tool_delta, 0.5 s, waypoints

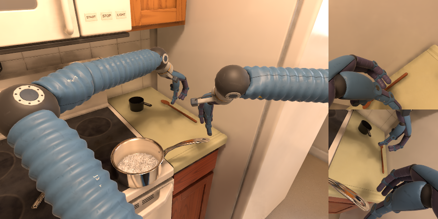R 156 433 594, 3 100 0, -12 0 99, 53, tips 15 8 144, 23 75 142, 6 76 142, -10 77 137. L 64 458 830, 3 100 3, -72 5 -69, 40, tips 15 -14 144, 24 -69 142, 6 -69 142, -9 -32 71. Camera 631, 1 53 85, 100 -1 0

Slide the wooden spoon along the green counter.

R513507532499500498502t500498499i500501500m500499500r500501500 L455422572502500509487t500491501i499506499m500505499r499500500
